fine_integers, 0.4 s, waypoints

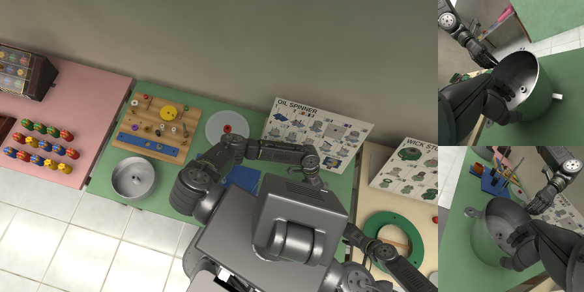R 288 -323 942, 0 0 -100, 41 91 0, 28, tips 12 19 104, 18 60 106, 3 60 105, -10 60 102, -23 62 92. L 387 -128 943, 1 0 -100, 47 88 0, 28, tips 13 -19 104, 18 -60 105, 4 -59 105, -10 -60 102, -23 -62 92. Base. Camera -22 98 2055, 32 16 -93, 51 -86 3
28767,-32308,94230,-6647,-30676,7,2803,1233,1892,10430,1765,5953,10552,338,5957,10545,-1043,5986,10229,-2315,6220,9154,38673,-12785,94337,7664,30408,-7,2787,1253,-1890,10443,1756,-5953,10523,367,-5920,10545,-1033,-5997,10227,-2312,-6199,9160,0,0,0

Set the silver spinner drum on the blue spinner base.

28638,-32182,91980,-6648,-30674,0,1863,1233,2392,10430,1765,5353,10552,338,5457,10545,-1043,5486,10229,-2315,5720,9154,38554,-12613,92077,7799,30390,-1,1804,1253,-2490,10443,1756,-5453,10523,367,-5420,10545,-1033,-5497,10227,-2312,-5699,9160,5,2,-3
